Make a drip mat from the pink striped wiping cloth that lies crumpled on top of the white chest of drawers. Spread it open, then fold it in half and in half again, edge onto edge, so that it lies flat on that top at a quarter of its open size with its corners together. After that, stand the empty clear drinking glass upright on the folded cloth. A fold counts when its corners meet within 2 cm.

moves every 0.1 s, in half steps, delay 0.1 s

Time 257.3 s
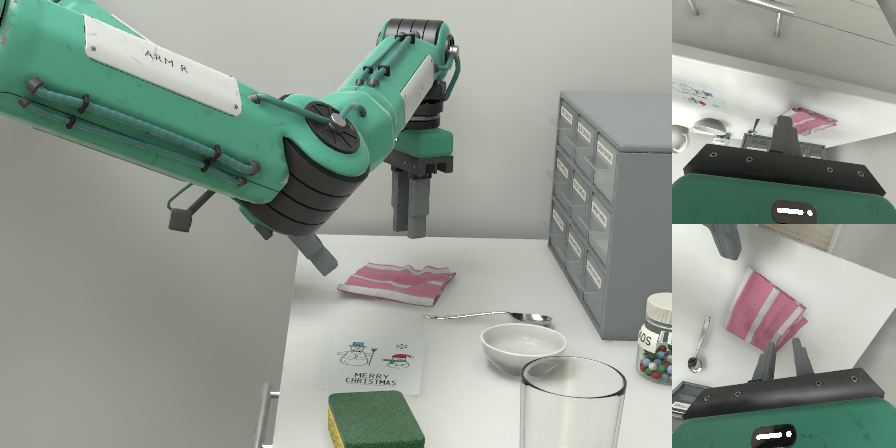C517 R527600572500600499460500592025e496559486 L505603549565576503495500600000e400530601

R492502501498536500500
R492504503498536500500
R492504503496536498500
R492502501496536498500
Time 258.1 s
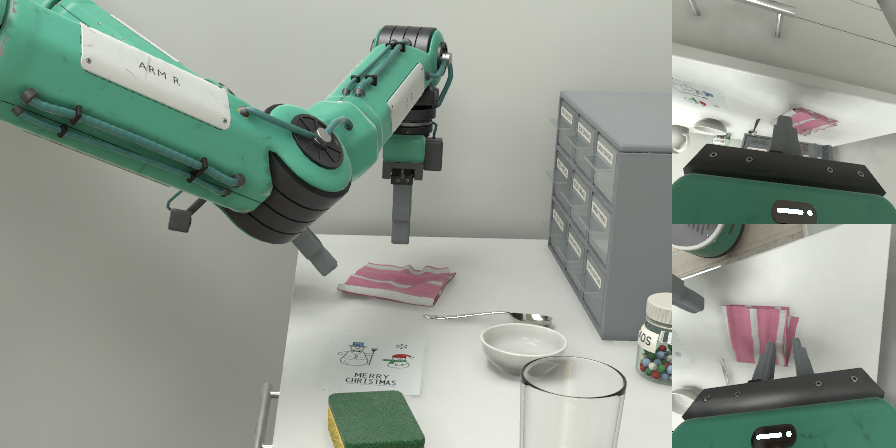C517 R525602573498600496514504599025e492562490 L505603549565576503495500600000e400530601

R492502503498536500500
R492502503498534500500
R494502501498528500500
R496500500498518500500
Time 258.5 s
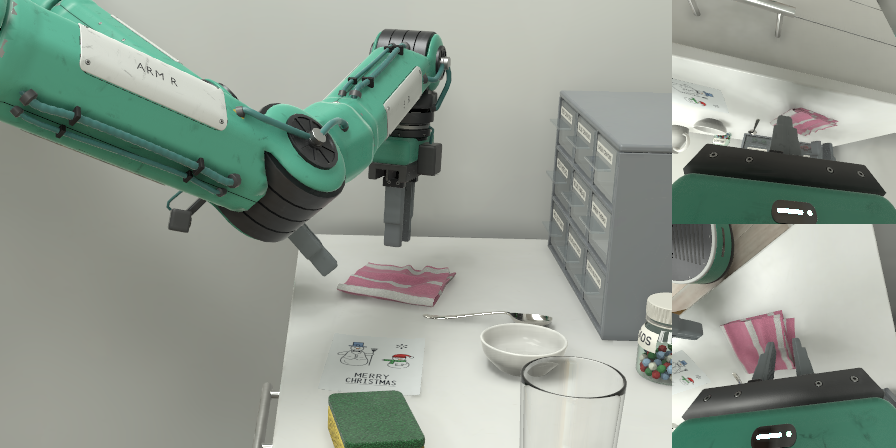C517 R524604574497600494540507591025e490562492 L505603549565576503495500600000e400530601

hold
R496498500500502498500
hold
hold
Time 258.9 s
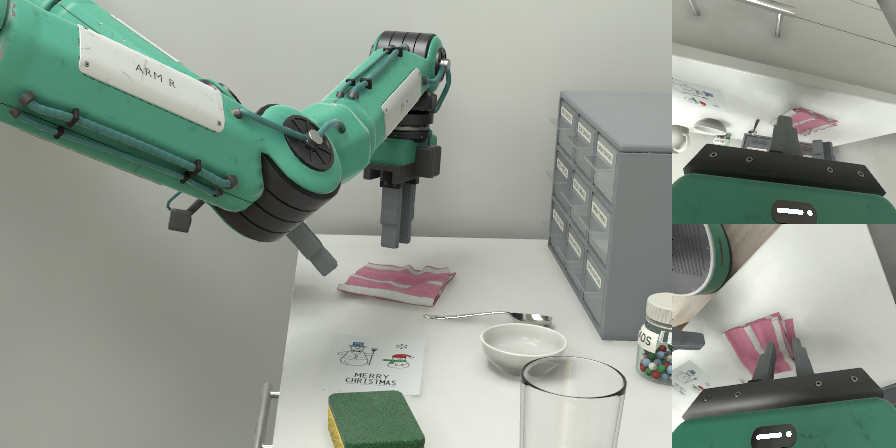C517 R524604574496600494547507588025e490563492 L505603549565576503495500600000e400530601

R494502501
R487508504
R479514509498500502500
R474516511
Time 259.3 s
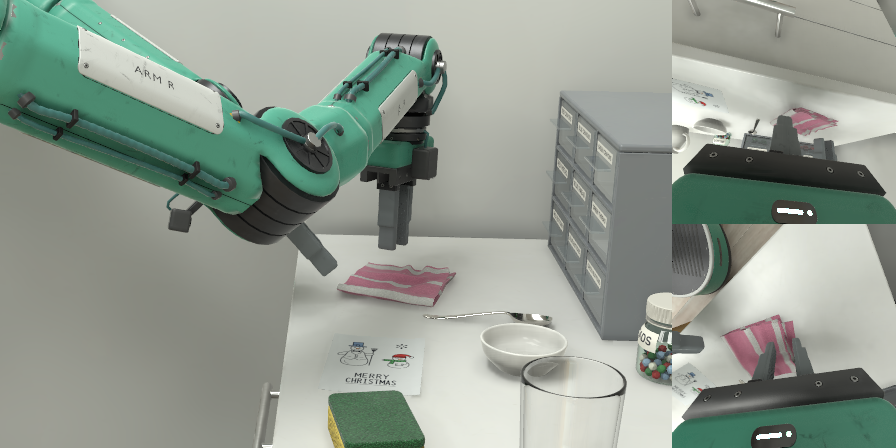C517 R523605575497600494548507588025e489563493 L505603549565576503495500600000e400530601

R479518507
R488520502
R494518501
R496514500
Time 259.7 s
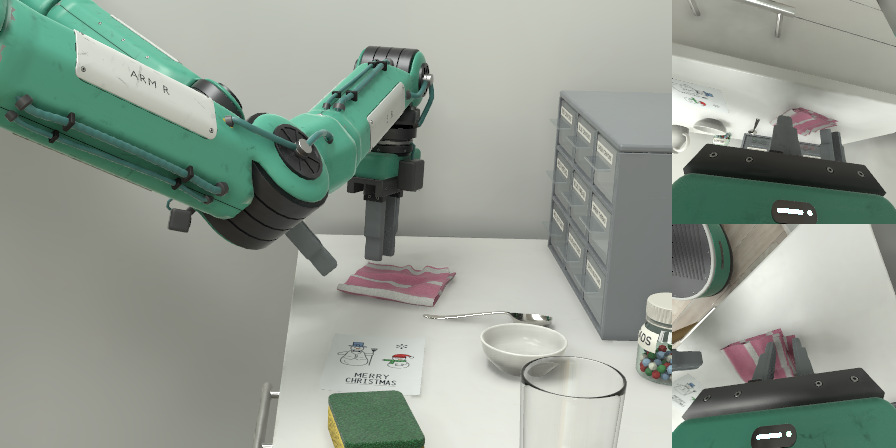C517 R519610576496600492547509588025e487565494 L505603549565576503495500600000e400530601

R498512500
R498512500
R498508500
R498508498
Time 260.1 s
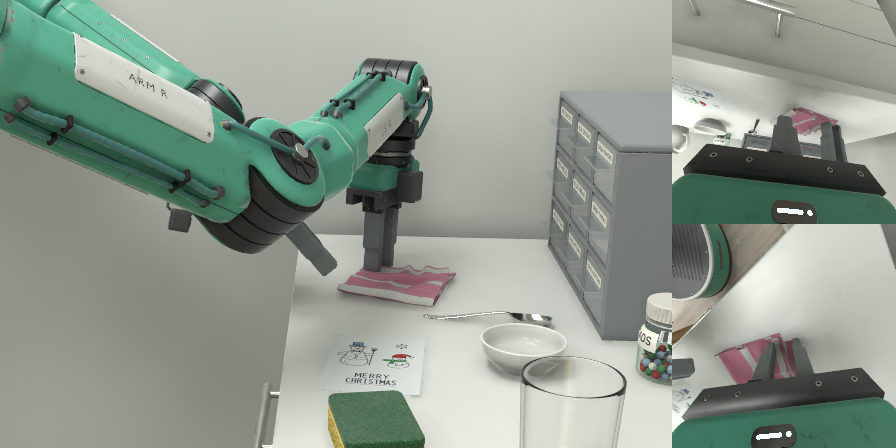C517 R519612577496600493548509588025e486566495 L505603549565576503495500600000e400530601

hold
hold
R498510498496500501490
R498510498494500503500
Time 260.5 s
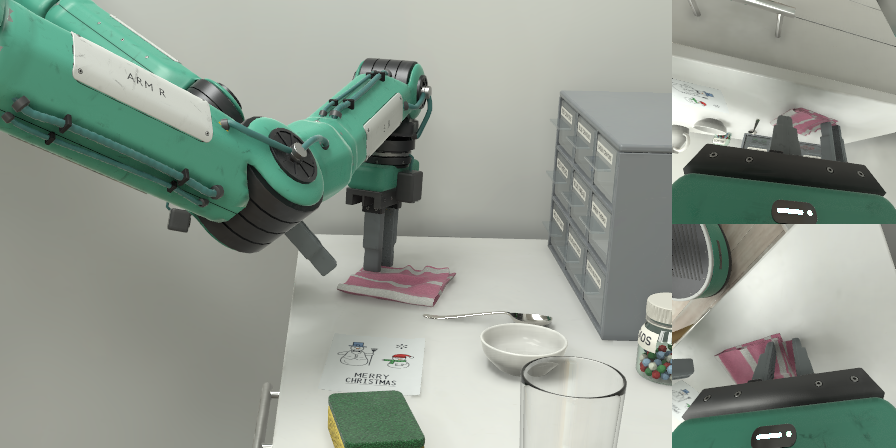C517 R519612577496600493548509588023e486566495 L505603549565576503495500600000e400530601

hold
hold
hold
R496510498496500501500
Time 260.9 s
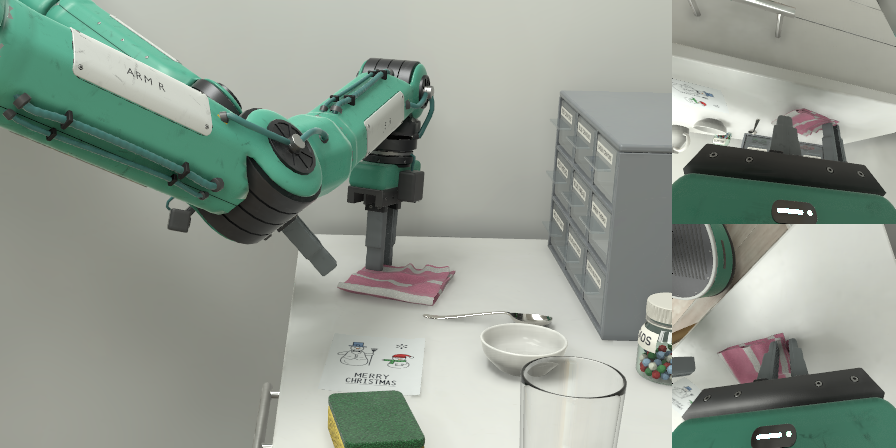C517 R519613577495599490547511587015e486564496 L505603549565576503495500600000e400530601

R498508498494500503500
R498508498494500503500
hold
hold
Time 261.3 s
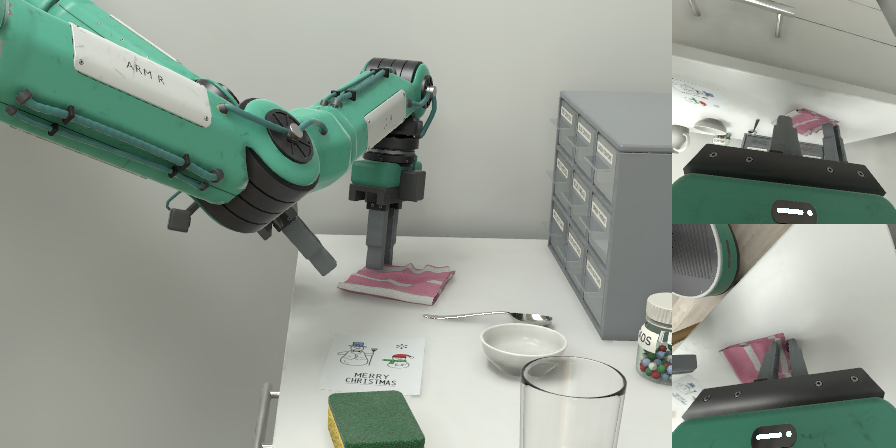C517 R519612577493599486547515587015e485562499 L505603549565576503495500600000e400530601

R496510498498500502493
R496508498494500503493
R498508498496500503493
R498508498498500502503
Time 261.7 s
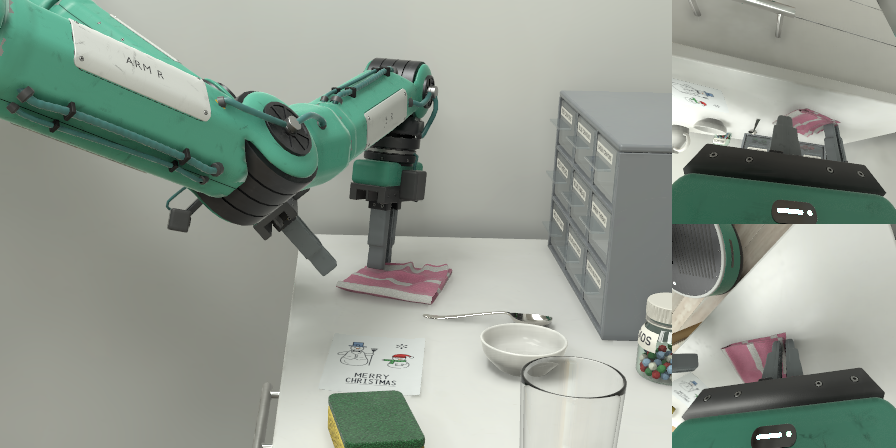C517 R519613577491598484547518587007e485561501 L505603549565576503495500600000e400530601

hold
hold
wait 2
R499508496496500501500
R499508496492500503500
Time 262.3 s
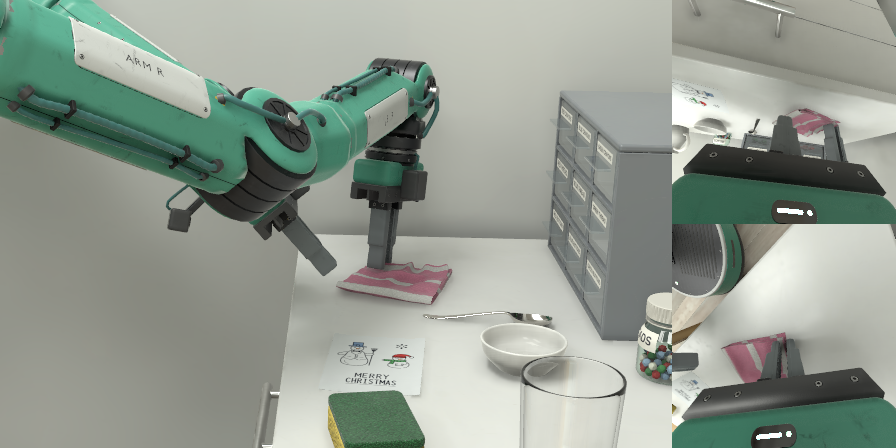C517 R519613577491598484547519586009e484560501 L505603549565576503495500600000e400530601

hold
R497508496498500502500
hold
hold
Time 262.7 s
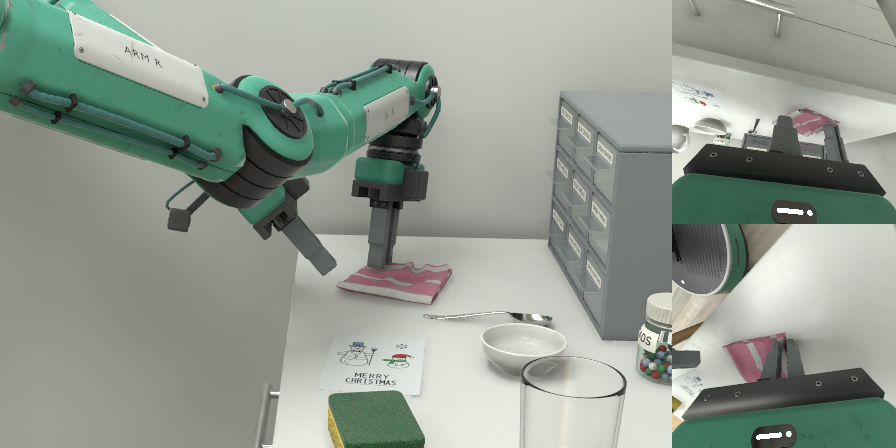C517 R519612577489597480546523586009e484558504 L505603549565576503495500600000e400530601

R499508496498500502495
R499508496496500501495
hold
hold
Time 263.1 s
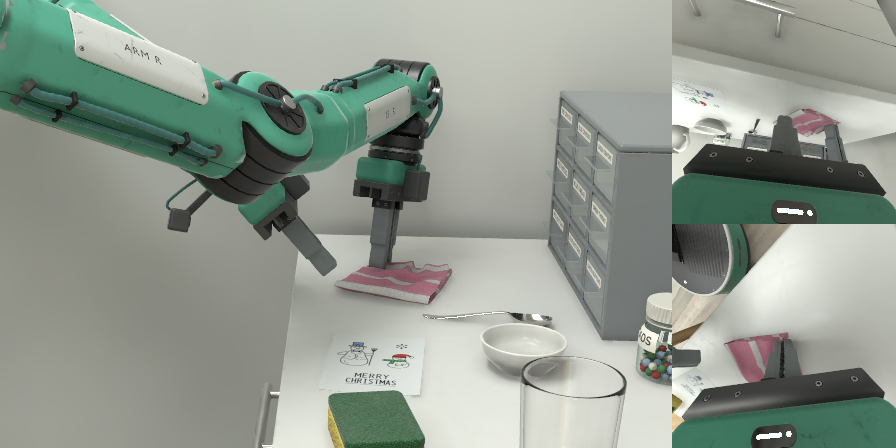C517 R519613577489597479546524586003e483557505 L505603549565576503495500600000e400530601

hold
hold
R496498498502502500500
R496490498502500498500
R498490498502500498500
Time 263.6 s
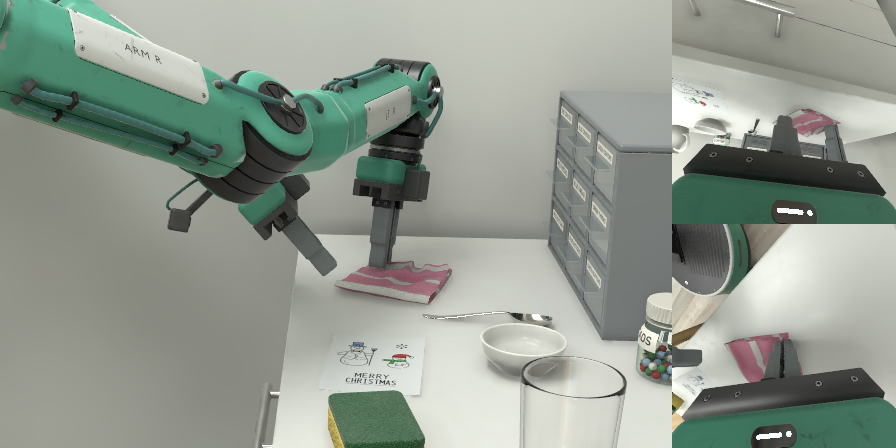C517 R519612577488597479546524585003e483557505 L505603549565576503495500600000e400530601

R498492498
hold
hold
R498498498500500500509
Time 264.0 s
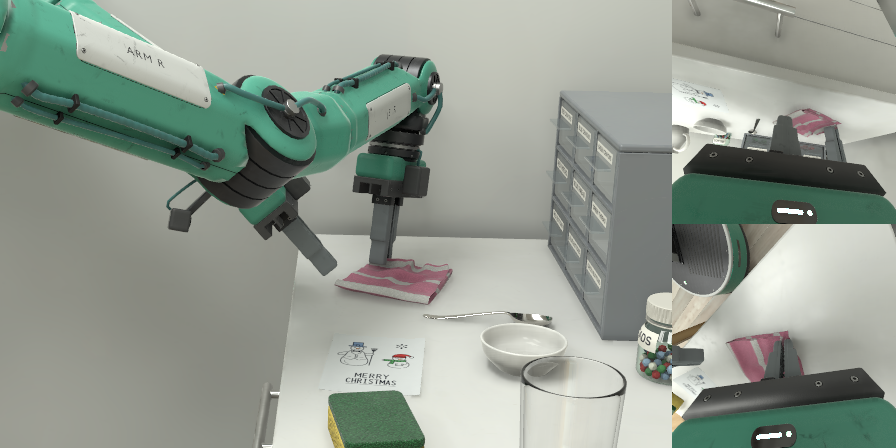C517 R519611577489597480547523585003e484558504 L505603549565576503495500600000e400530601

hold
hold
hold
R496496500
R496490500504500499500
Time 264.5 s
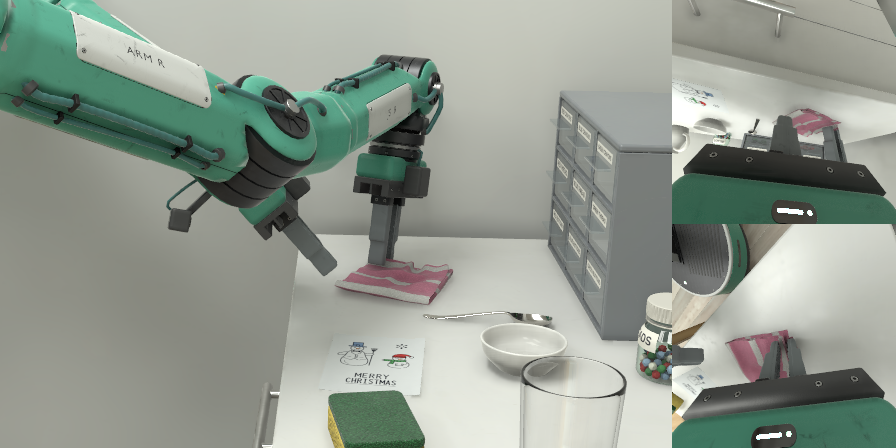C517 R519611577489597480547523585012e484558504 L505603549565576503495500600000e400530601

R496484500507500495500
R502476496509500493500 L498498498
R509472495511500493500
R517474490513500494500
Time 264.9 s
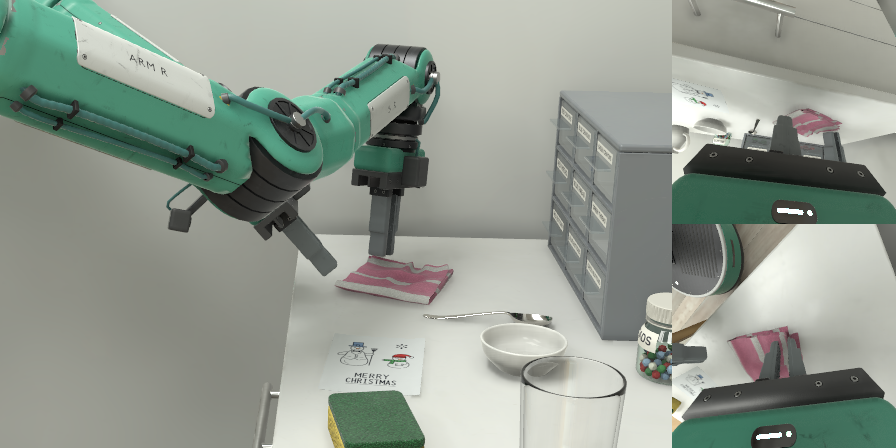C517 R520607577493599485547517587012e486560500 L505603549565576503495500600000e400530601

R520480488513500496500
R513488492
R504496497502500498500
R498498500
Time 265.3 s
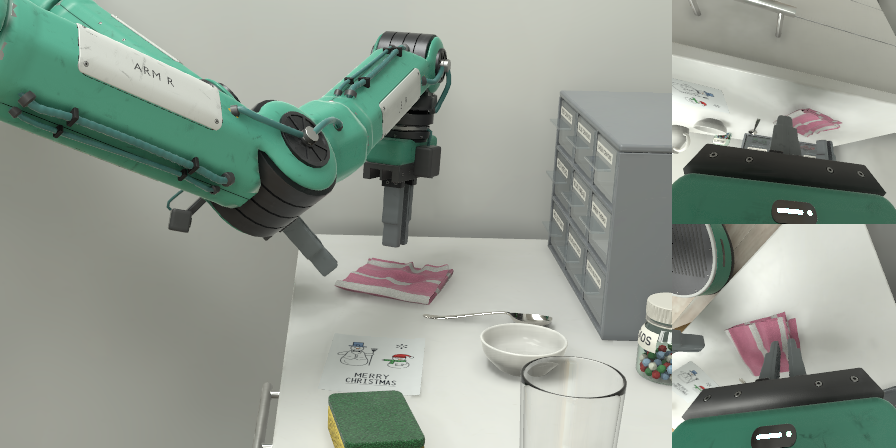C517 R524604575495600492548509587012e489562495 L505603549565576503495500600000e400530601

hold
R496498500500500500513
R496502501
R496506503
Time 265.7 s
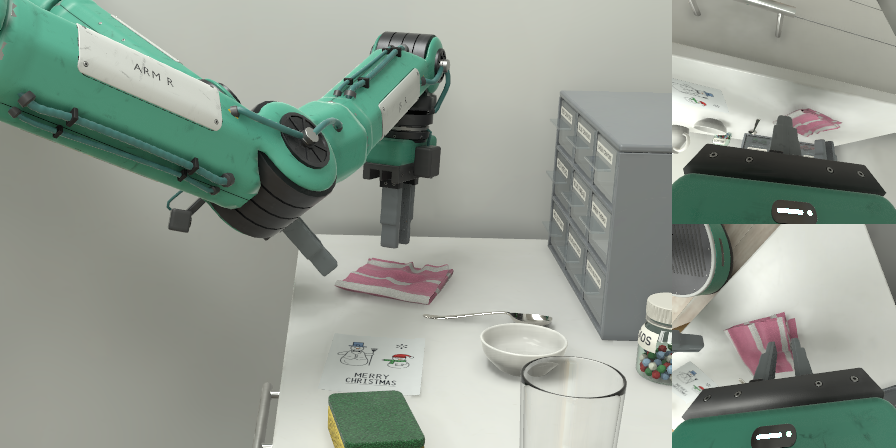C517 R523604575496600492548509587025e489562494 L505603549565576503495500600000e400530600

R498512504
R497516506
R496518503
R496518501
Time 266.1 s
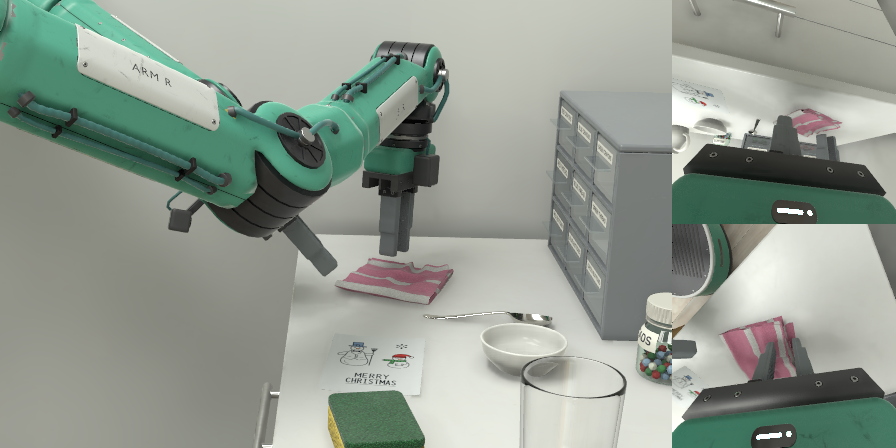C517 R523608576496600492548509587025e488562496 L505603549565576503495500600000e400530600

R498516500
R498514500
R496512500
R496512498e501494504
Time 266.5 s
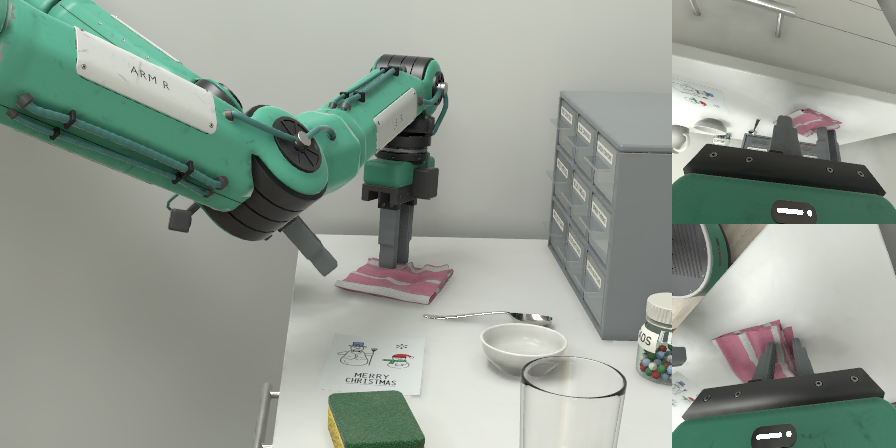C517 R523612576496600492548509587025e487563496 L505603549565576503495500600000e400530600

R498510498e501494504
R498508498
hold
hold
R498510498498500502490
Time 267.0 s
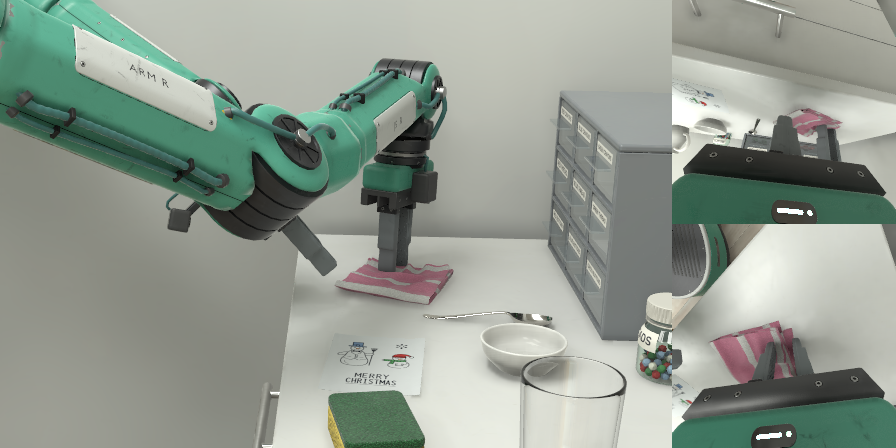C517 R523613576496600492548509587025e487563496 L505603549565576503495500600000e400530600

R498510498496500501500
hold
hold
hold
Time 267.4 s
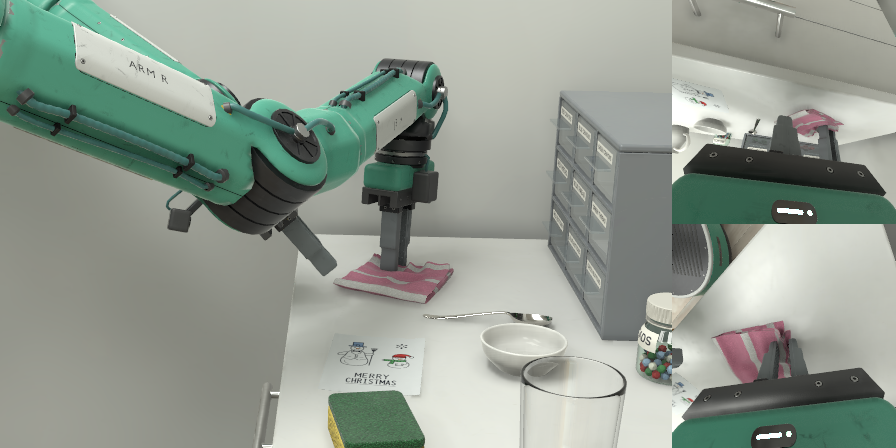C517 R523613577495599491548510587016e487562497 L505603549565576503495500600000e400530600

hold
R497510496496500501492
R497510496494500503492
R498510498493500505500
R498508498493500505503
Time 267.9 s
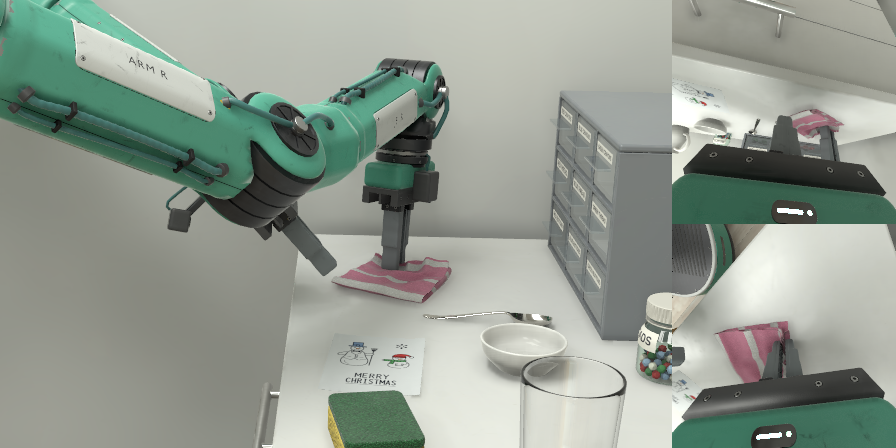C517 R523613576494599488547513587006e487561498 L505603549565576503495500600000e400530600

hold
R499510496498500500500
hold
hold
hold
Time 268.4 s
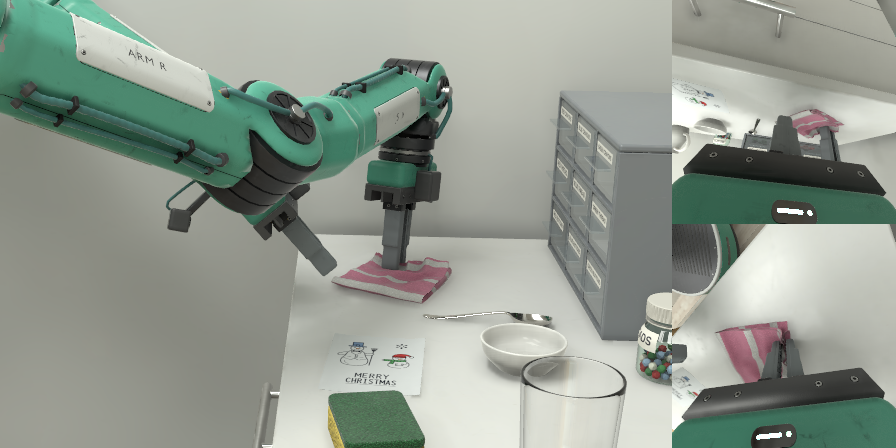C517 R523613577492599486546516587008e486559501 L505603549565576503495500600000e400530600

hold
R499508496494502501495
R499508496492502503500
R499508496494500503500
hold
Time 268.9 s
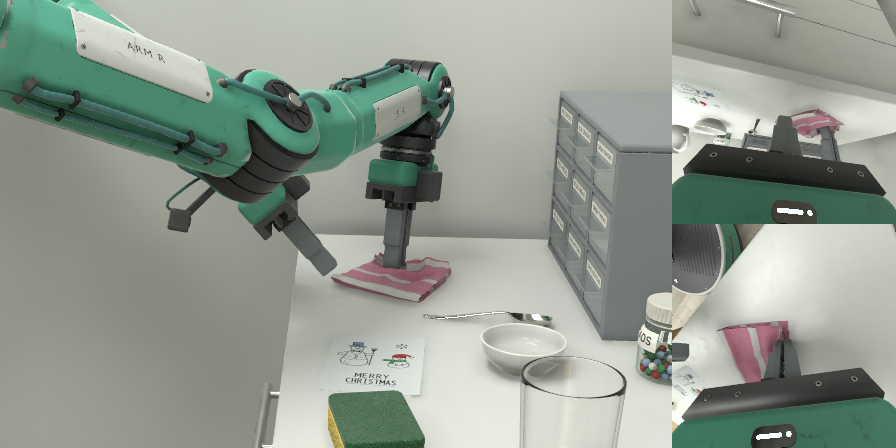C517 R523613577490598482547520586003e485557504 L505603549565576503495500600000e400530600

hold
hold
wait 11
R499498496
R498490498
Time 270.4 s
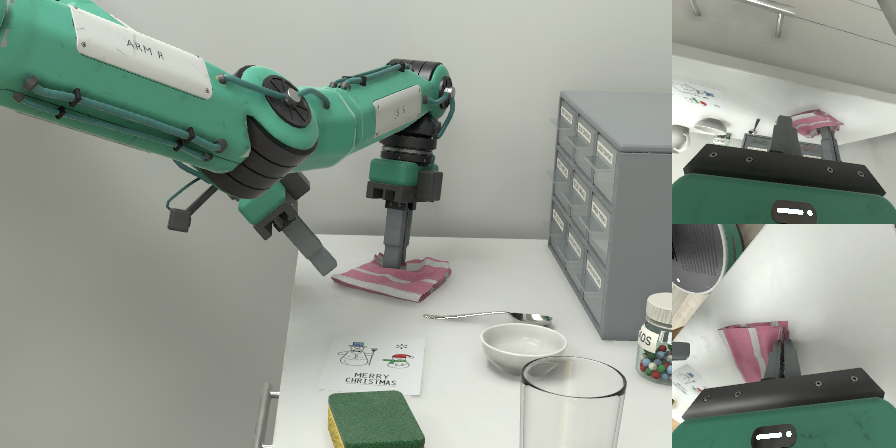C517 R523613577490598482546521586003e485556504 L505603549565576503495500600000e400530600

R498490498
hold
hold
hold
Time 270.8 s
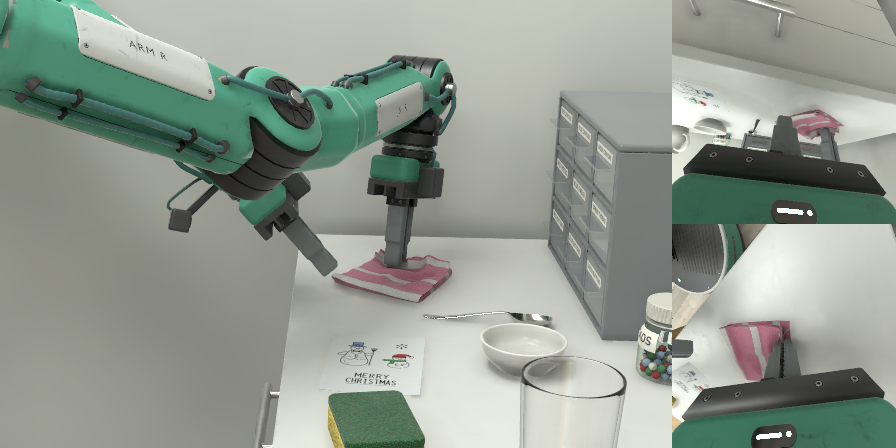C517 R523611577490598482546521586003e485556504 L505603549565576503495500600000e400530601

R496498498500500500510
hold
hold
hold
R498496500
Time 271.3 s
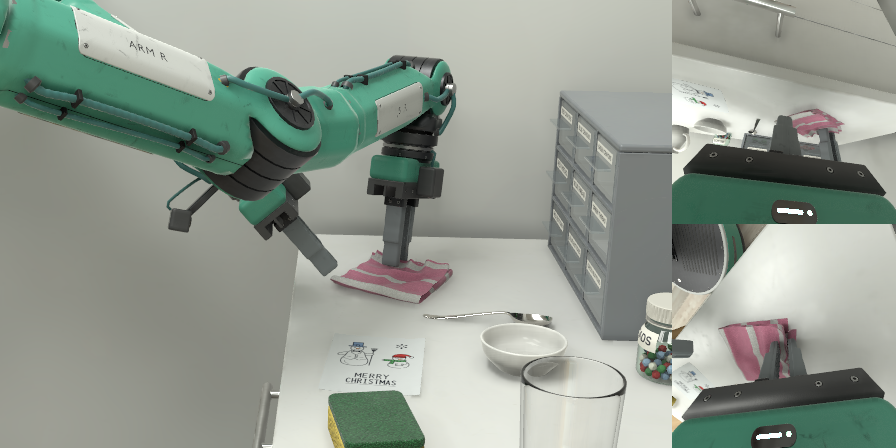C517 R523611576490598481546521586013e485556504 L505603549565576503495500600000e400530601

R496488500502500498500
R496480500
R498474498506500497500
R500468498511500493500
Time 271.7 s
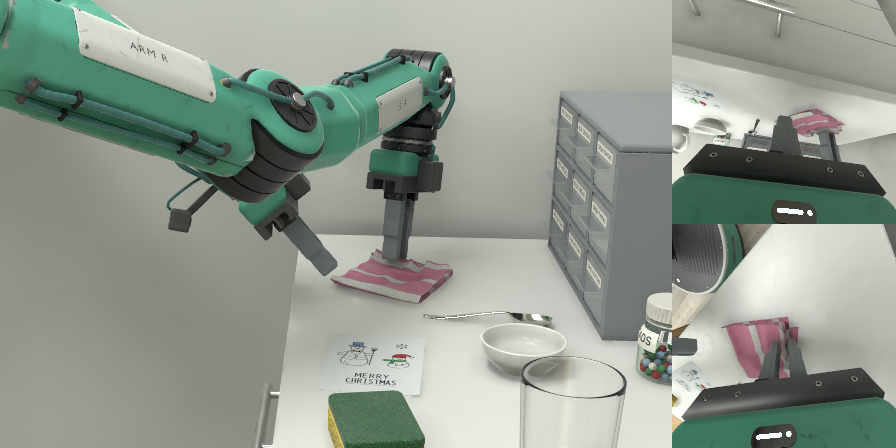C517 R523609577491598483547519586013e486556503 L505603549565576503495500600000e400530601

R507472495513500494500
R509476495513500494500
R504486497
hold
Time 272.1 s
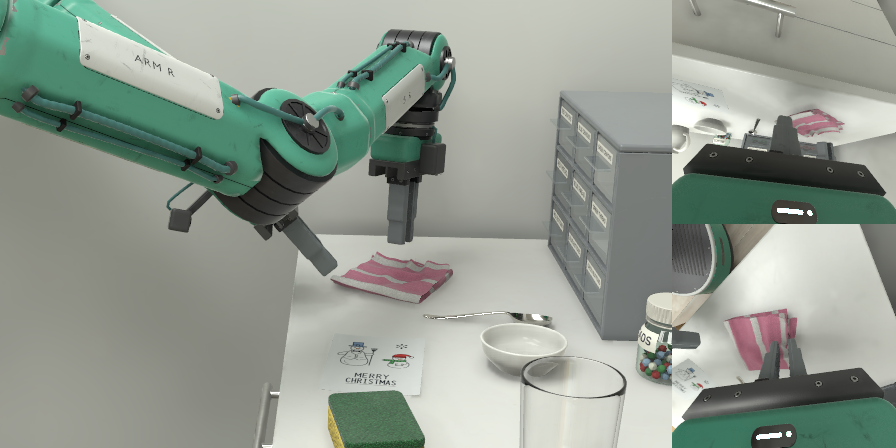C517 R525604576496600492547509588013e489559496 L505603549565576503495500600000e400530601

hold
hold
R498498498500492500540
R500496500502484500540
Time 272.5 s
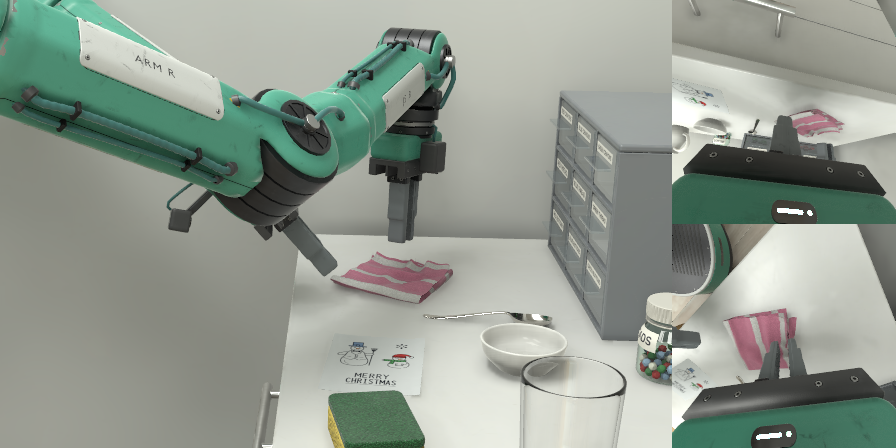C517 R525603576496600492547509588017e489560496 L505603549565576503495500600000e400530601

R502496502504476500532
R502496502504468500500
R502496502504466499500
R502496502504466499500
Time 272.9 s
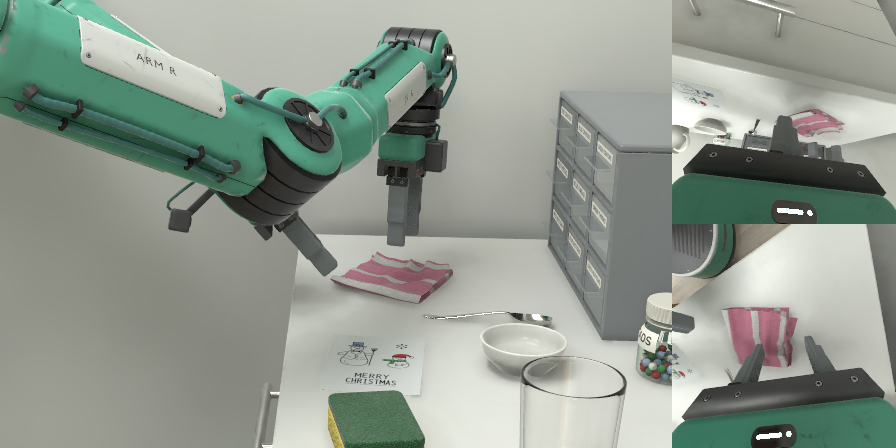C517 R526603577497600494528507596060e490559495 L505603549565576503495500600000e400530601

R502496502504464500500
R502496502504464500500
R502496502504466500500
R502496502504466499500
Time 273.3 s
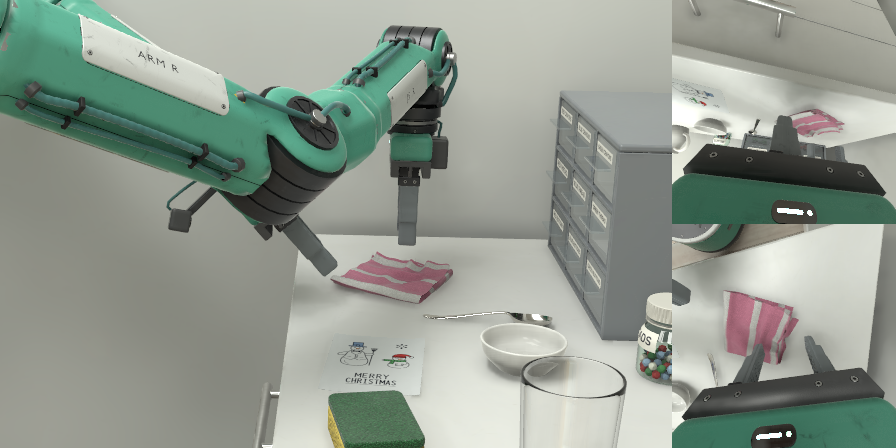C517 R527603577499600497502503600060e491559494 L505603549565576503495500600000e400530601

R502498502504464499500e508488499
R500500502504464500500
R502498502502466500500
R502498502500466500500
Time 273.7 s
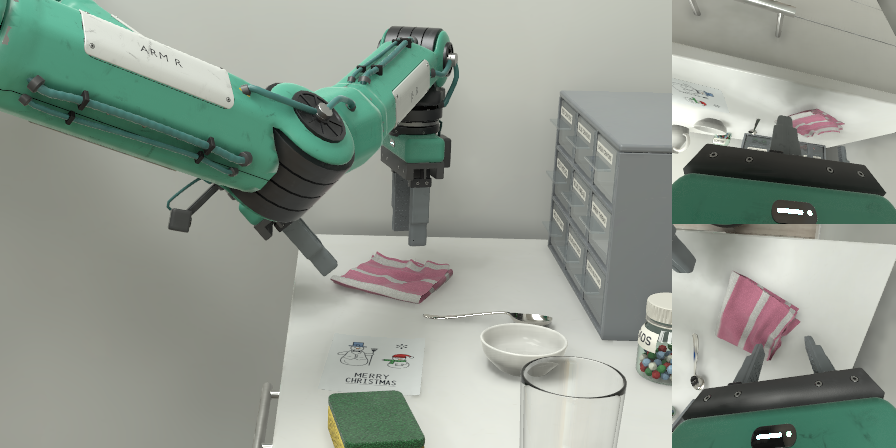C517 R528603578500600499476501597060e493558492 L505603549565576503495500600000e400530601

R502498502498466500500
R500500502498466500500
R500500502498464498500
R502502502498464498500
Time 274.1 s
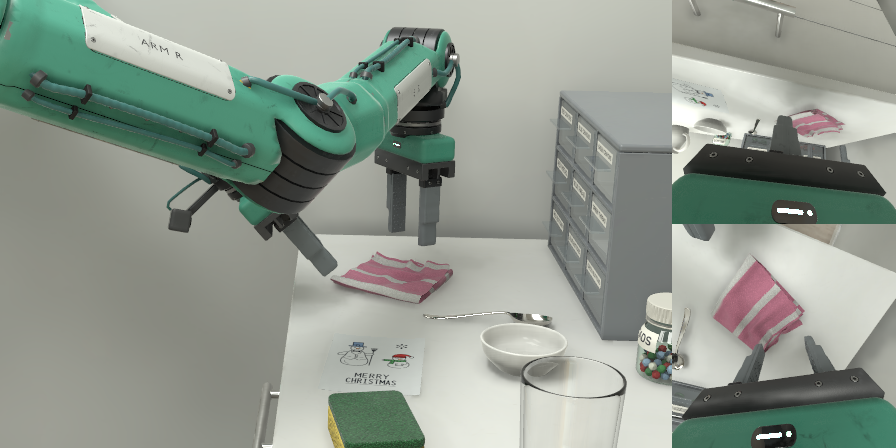C517 R529603579500600498452502587060e493556493 L505603549565576503495500600000e400530600

R502502502498466500500
R500502502500466500500
R500502502500464500500
R502502502498466500500
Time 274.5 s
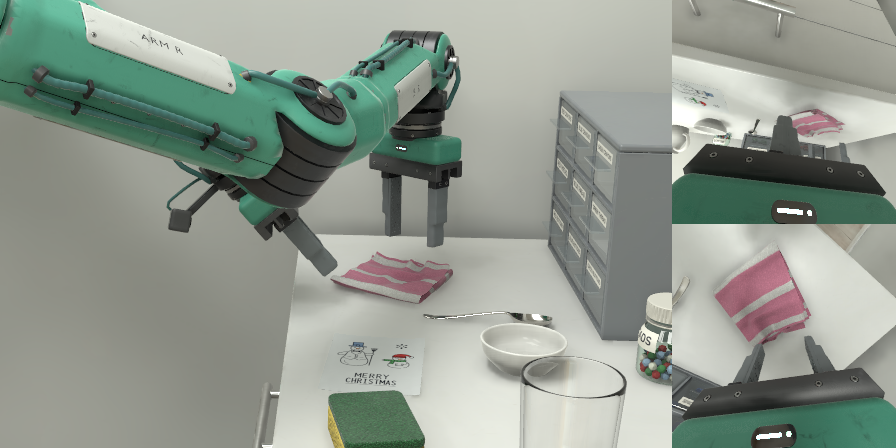C517 R529604579502600498430502572060e493555494 L505603549565576503495500600000e400530600

R500500502498474498500
R498498500498484498500
R498498498500492500500
R498498500
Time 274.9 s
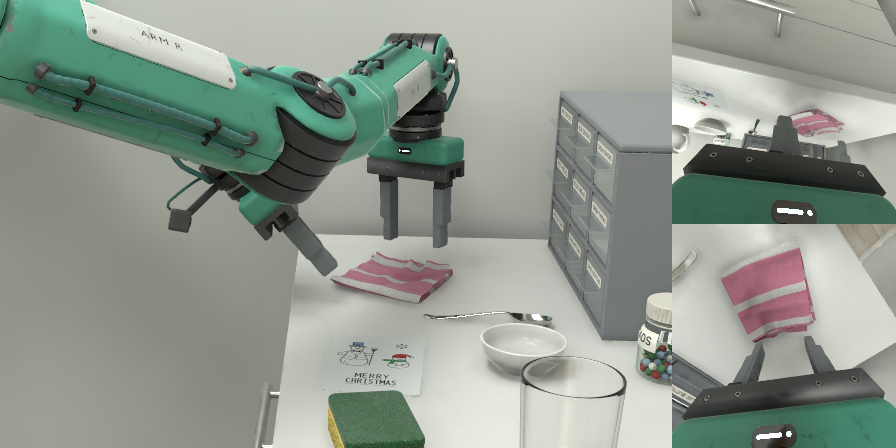C517 R530605580503600497419504558060e493554495 L505603549565576503495500600000e400530600

hold
hold
R496502498500504500500
R497508496500508500500
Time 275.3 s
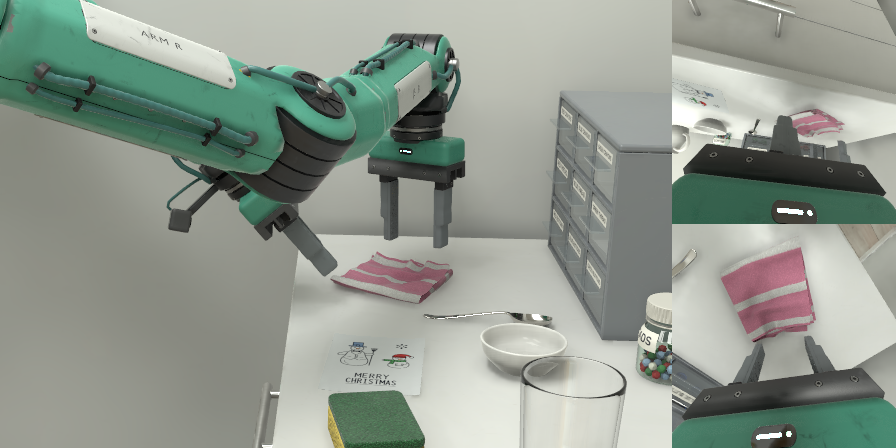C517 R530605580502600498419503558060e493554495 L505603549565576503495500600000e400530600

R497516496500508500500
R496518498500506498500
R496520498500504498500
R496518498
